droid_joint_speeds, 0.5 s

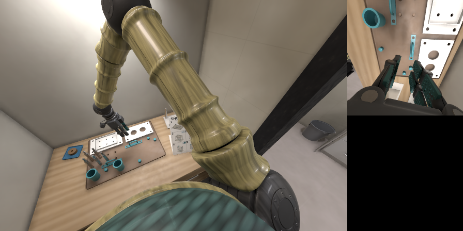R joints 129 -3 20 100 -35 -45 -21, 716 -67 211, -9 -20 -98, 91 -41 0, 32. Torso joints 775. Base. Head -36 43. Camera 117 -48 829, 59 -42 -68, -58 -81 0

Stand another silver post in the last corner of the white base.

[-0.05, -0.17, 0.26, -0.10, 0.07, 0.21, 0.21, 0.72, -0.002, 0.000, 0.000, 0.000, 0.00, 0.00]
